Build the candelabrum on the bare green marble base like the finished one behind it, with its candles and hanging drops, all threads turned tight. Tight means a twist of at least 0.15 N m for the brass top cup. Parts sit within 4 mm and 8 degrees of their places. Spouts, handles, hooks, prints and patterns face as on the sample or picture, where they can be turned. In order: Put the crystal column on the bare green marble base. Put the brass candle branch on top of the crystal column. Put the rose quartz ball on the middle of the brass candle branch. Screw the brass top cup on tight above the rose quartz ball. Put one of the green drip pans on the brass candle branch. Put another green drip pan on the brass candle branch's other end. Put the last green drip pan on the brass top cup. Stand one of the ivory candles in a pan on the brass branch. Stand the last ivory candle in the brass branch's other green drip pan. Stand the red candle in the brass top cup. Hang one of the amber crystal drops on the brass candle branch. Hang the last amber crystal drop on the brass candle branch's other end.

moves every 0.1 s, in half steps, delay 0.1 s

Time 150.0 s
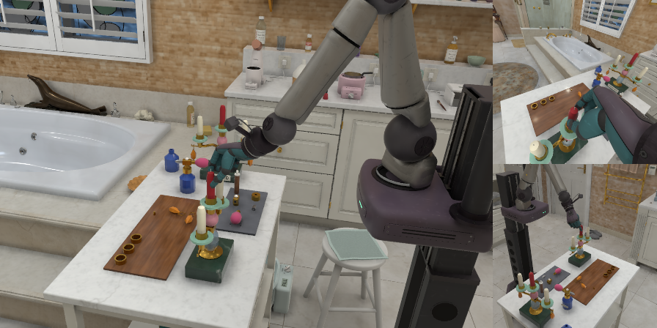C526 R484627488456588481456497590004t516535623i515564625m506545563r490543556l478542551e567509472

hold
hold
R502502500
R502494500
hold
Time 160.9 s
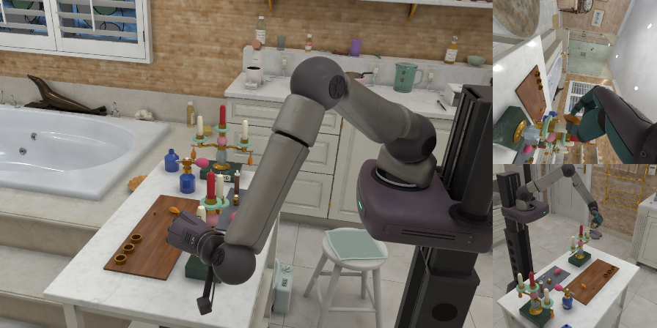C526 R475643448509545589404481519008t515529624i516560626m507544565r490541558l479541552e534552439

R501636504519502471500
R501616506514500476500
R505580517
R506546525503498492500
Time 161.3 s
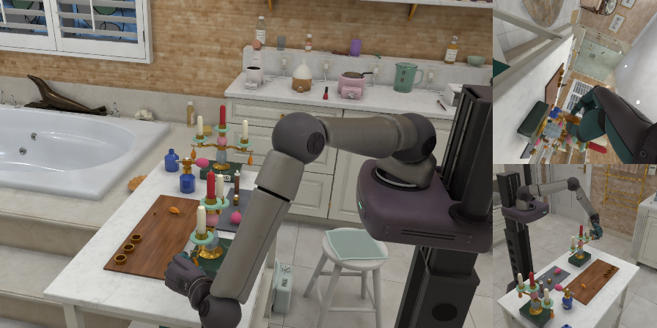C526 R475666448518531593402497520008t515529624i516560626m507544565r490541558l479541552e528576434

R506518525
R505506519
hold
hold
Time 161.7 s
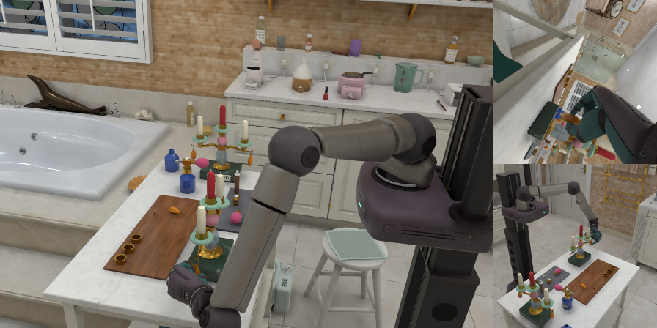C526 R476673452518529594402500519008t515529624i516560626m507544565r490541558l479541552e526580435

hold
hold
Rt502508498r499501499
hold
R504498503
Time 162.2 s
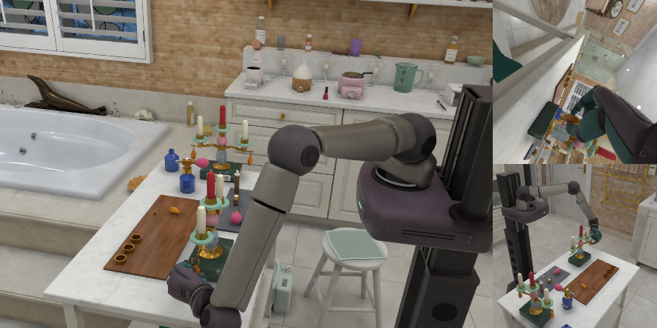C526 R476673452518529594402500519008t516529624i516560626m507544565r490542557l479541552e526580435

hold
hold
R502498502
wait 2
R499496504500506500500
R499494506502512500500
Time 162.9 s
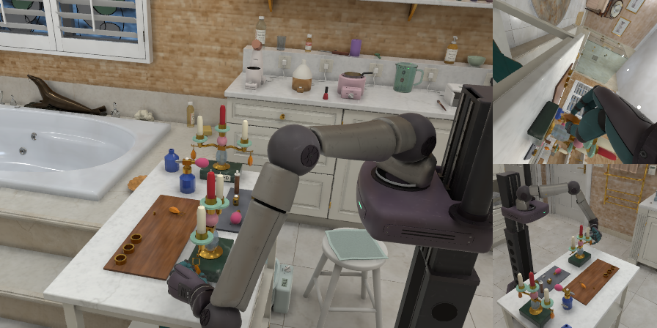C526 R476673452518529594402500519008t516529624i516560626m507544565r490542557l479542552e526580435

R494494509502520498500
R494494509502524498500
R496494512502520498500
R500494514502514500500e497514504
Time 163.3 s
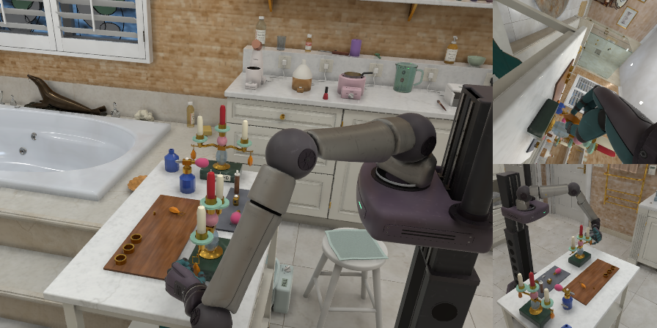C526 R475672453527528592404500528008t516529624i516560626m507544565r490542557l479542552e525583436

R503496521500506500500e497500504
R504496523t500507499i501493498e499490504
R506498525
R506500525
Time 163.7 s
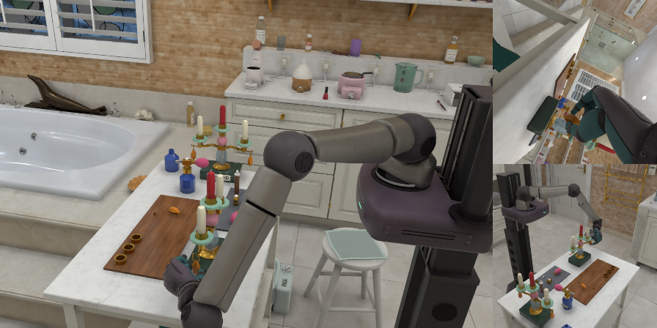C526 R475671456533527590406500534008t516529624i516560626m507544565r490542557l479542552e524583437

R506504523
R505506519
R504508511
R503508505
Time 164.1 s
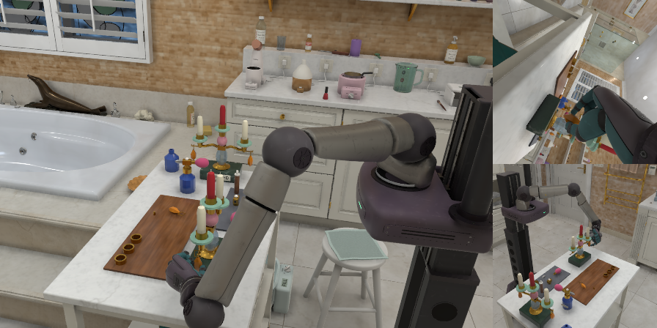C526 R476672460533527590406501534008t516529625i516560626m507544565r490542557l479542552e524582438

R502506502
R502504500
hold
hold
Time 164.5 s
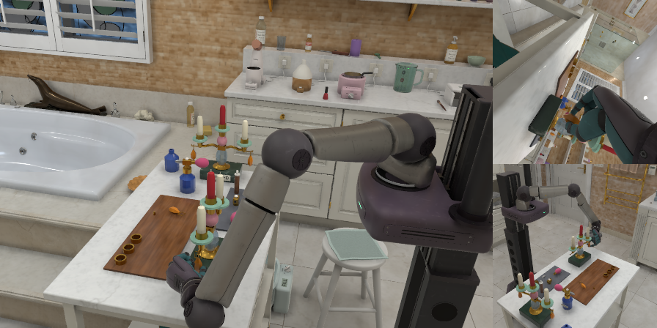C526 R476673460533527590406501534008t516529625i516560626m507544565r490542557l479542552e524583439

hold
R504500503t500506498i501495498
Rt500502500i500498500
R503500505t500499500i500501500
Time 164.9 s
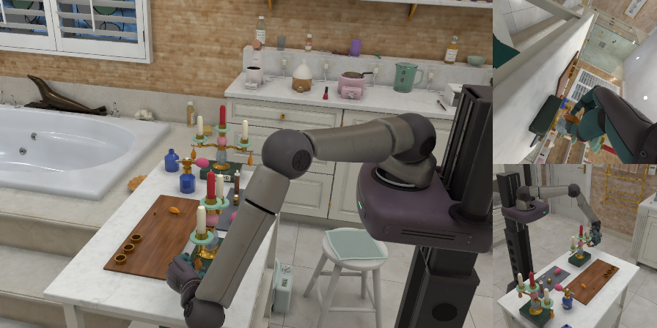C526 R476674460533527590406501534008t516529624i516560625m507544565r490542557l479542552e524584438

Rt500497500i499503500
Rt500495500i499505500
Rt500490500i500513500m500500502r500499504l500499502
Rt500494500i500510500l501497503
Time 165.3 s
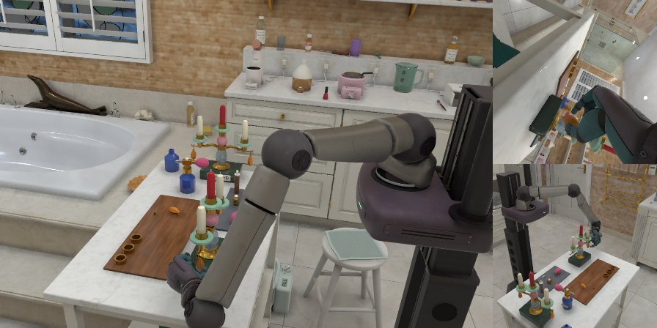C526 R476674460533527590406501534014t516525625i515565626m507544565r490542557l479542552e524584439

Rm500499507l501497504
Rm500500506r500498504l501498503
Rm500500506l500500502
Rr500499503l500500502
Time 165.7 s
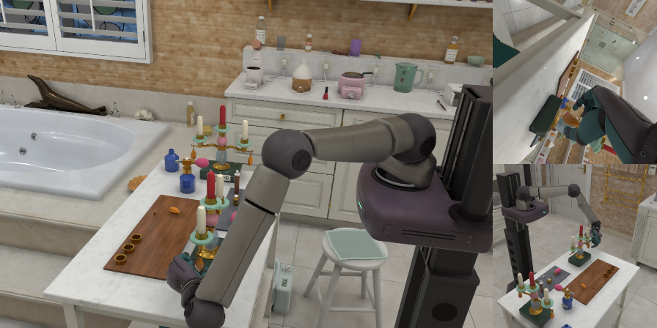C526 R476674460533527590406501534023t516520625i515573626m507544572r490539563l479538557e524584439

Rr500500502
Rl500500502
Ri500499500r500501501
Rr500501501
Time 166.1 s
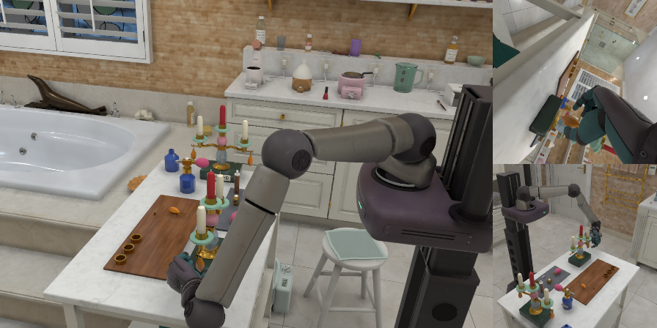C526 R476674460533527590406501534023t516520625i515573626m507544574r490539565l478538558e524584439

hold
hold
hold
hold
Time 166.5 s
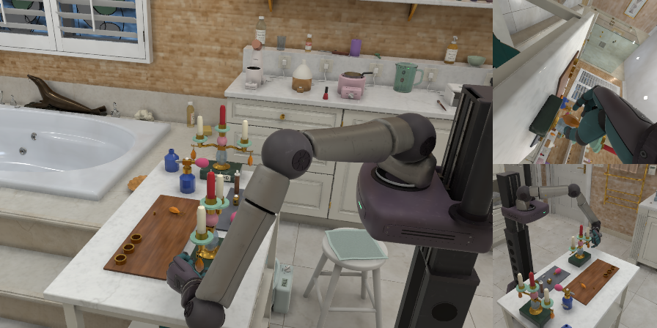C526 R476674460533527590406501534023t516520625i515573626m507544574r490540566l478539559e524584439

hold
hold
hold
hold
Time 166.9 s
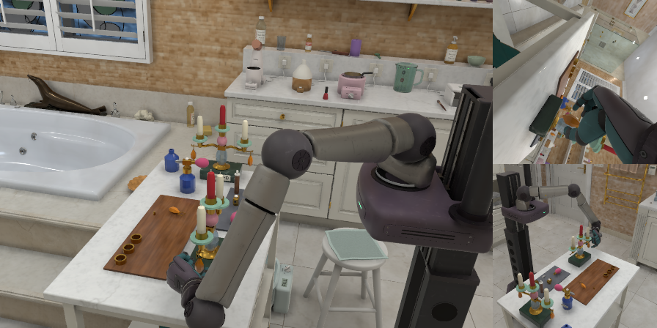C526 R476674460533527590406501534023t516520625i515573626m507544574r490540566l478539559e524584439

hold
hold
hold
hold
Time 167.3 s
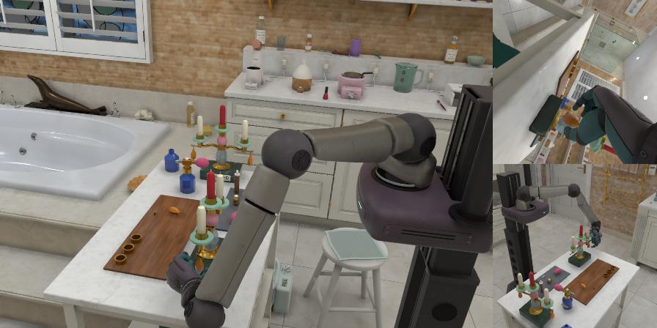C526 R476674460533527590406501534023t516520625i515573626m507544574r490540566l478539559e524584439

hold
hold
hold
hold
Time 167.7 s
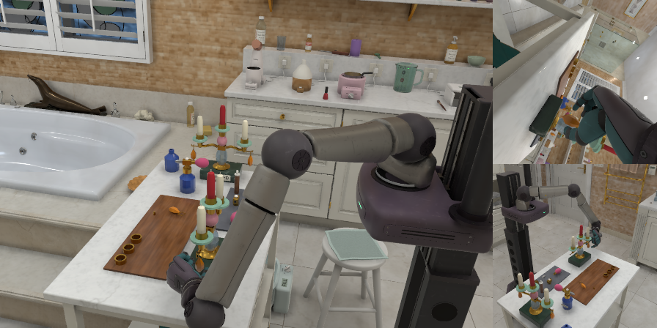C526 R476674460533527590406501534023t516520625i515573626m507544574r490540566l478539559e524584439

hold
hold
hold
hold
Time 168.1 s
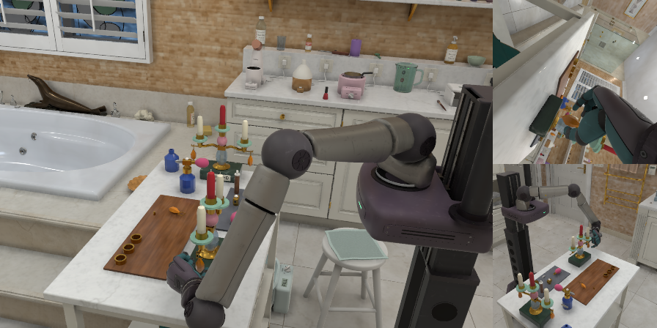C526 R476674460533527590406501534023t516520625i515573626m507544574r490540566l478539559e524584439

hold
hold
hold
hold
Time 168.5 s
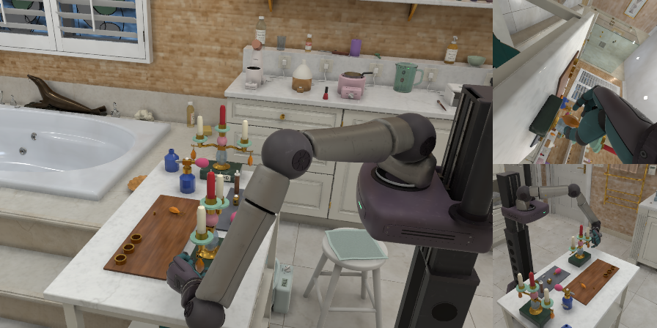C526 R476674460533527590406501534023t516520625i515573626m507544574r490540566l478539559e524584439

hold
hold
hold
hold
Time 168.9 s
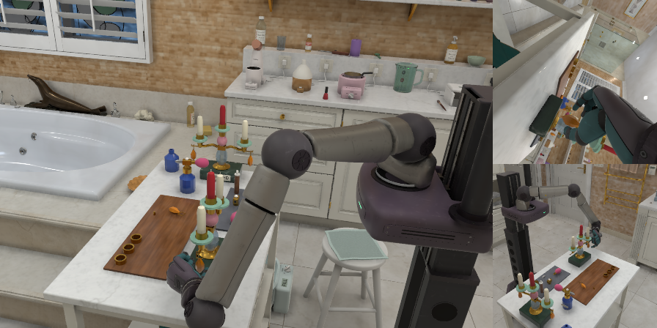C526 R476674460533527590406501534023t516520625i515573626m507544574r490540566l478539559e524584439

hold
R504498503500496500500
R506498503500490500500
R510498504500480500500t499500500
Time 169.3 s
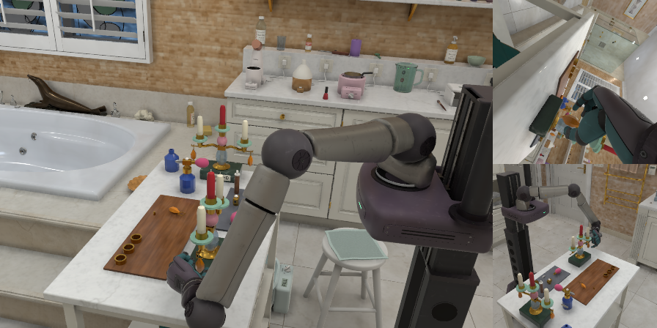C526 R476674460532527591406501533023t516520625i515573626m507544574r490540566l478539559e524583439

R514498504500474500500
R515498505500470502500
R515498505500468502500
R514500504500474502500
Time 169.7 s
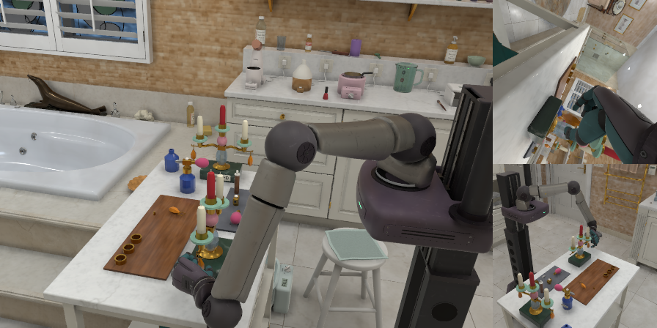C526 R477674461518527595402500519023t515520625i515573626m507544574r490540566l478539559e525579437

R510500504500480500500
R506500503
hold
hold
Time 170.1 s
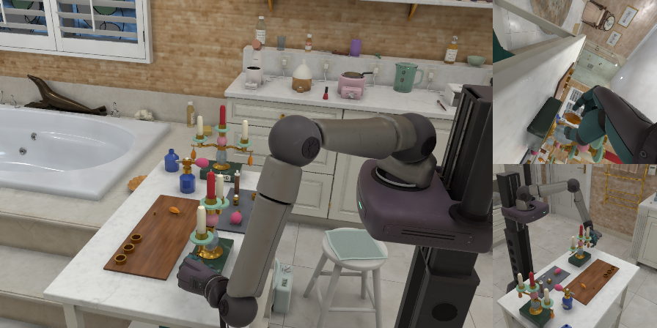C526 R478674461507527596400500507023t515520625i515573626m507544574r490540566l478539559e526575436

hold
R504498503t500513500i500487500
R503498505
Rt500512500i500490500
Rt500500499i500497499
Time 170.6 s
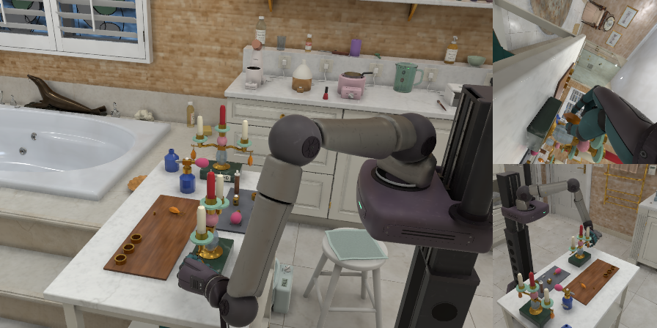C526 R478674462507527596400500508009t515529625i515563626m507544574r490540566l478539559e526575436

Rt501504498i501493498m500500499r500500499
Rt501505498i502491497m500500497r500500497l501501498
Rt501507498i501493498
Rm500500497r500500497l501501497
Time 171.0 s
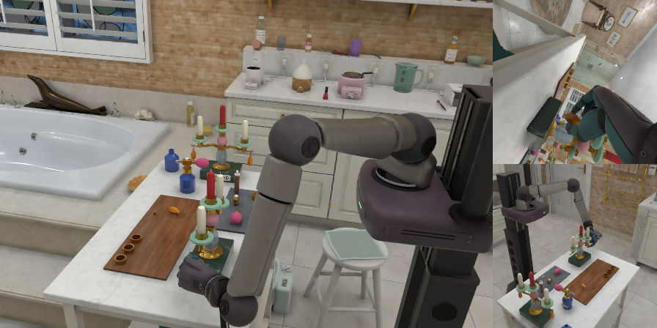C526 R478674462507527596400500508009t515529624i516561625m507544572r490540564l479539558e526575436

Rm500500497r500500497
Rm500500497l500500498
hold
Ri501495499m500500497r500501498l500501498
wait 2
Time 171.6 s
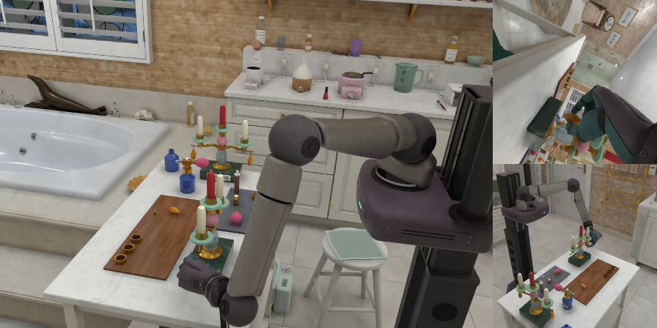C526 R478674462507527596400500508009t515529624i516561626m507544567r490541560l479540554e526575436

R502496500
R502492500
R500492500500504500500
R500494500500510500500
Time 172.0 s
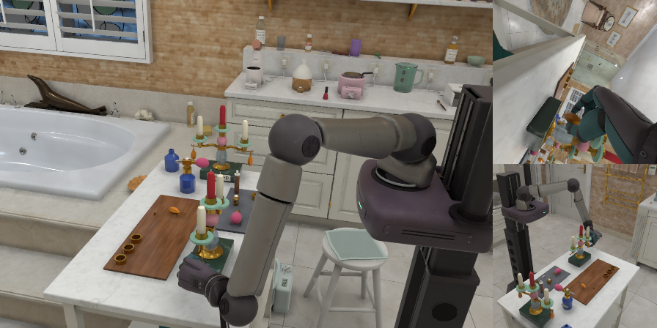C526 R478673462507527596400500508008t515529624i516561626m507544566r490541559l479541554e526575436

R496496499500520500500
R494498499500528500500
R494498499500534500500
R494498499500534500500
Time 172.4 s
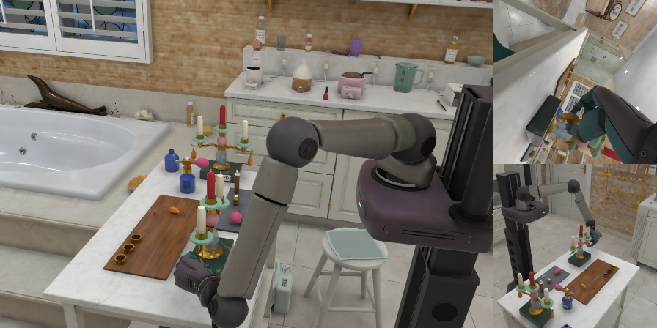C526 R478673461518527594402500519008t515529624i516561626m507544566r490541559l479541554e525577437

R496498499500528502500
R498498500500520502500
R500502500
R500504500
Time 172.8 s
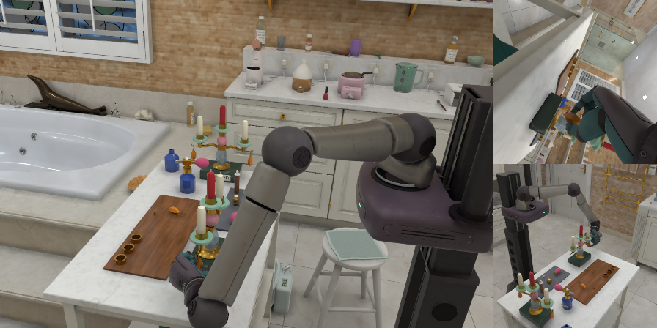C526 R477673461533527590406500534008t515529624i516561626m507544566r490541559l479541554e524582439

hold
hold
R502498502500500500500
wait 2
R504498503t500503499i500497499
R503500505t501500500i500499500
Rt500498500i500502500
